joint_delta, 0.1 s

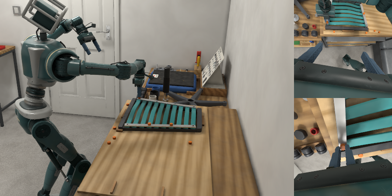R joints 83 32 -93 72 -94 82 86, 560 -199 873, 0 -1 -100, -71 -71 1, 14. L joints 109 30 -71 125 -82 72 -135, 323 -36 1160, 26 -54 -80, -86 -51 7, 110. Torso joints 381. Base. Camera -542 -1752 1641, 55 74 -38, 81 -59 3

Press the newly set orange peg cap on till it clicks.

R500500500500500500500486 B500500500
